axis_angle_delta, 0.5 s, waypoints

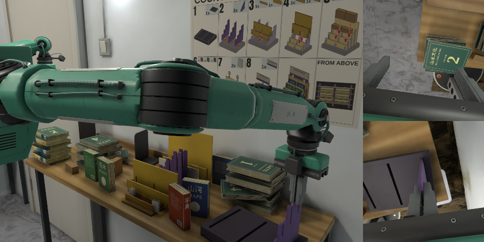R 518 -697 929, 0 1 -100, -8 -100 -1, 3. L 442 490 1097, 1 0 -100, 0 -100 0, 110. Base. Camera -147 -945 1283, 70 67 -24, 69 -73 -1

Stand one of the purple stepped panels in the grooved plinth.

right position: 0.0 0.0 -0.7; rotation: -0.23 -0.96 -0.14 0.2; gripper: 0.0
left position: 0.0 0.0 0.0
base: 0.0 0.0 0.0
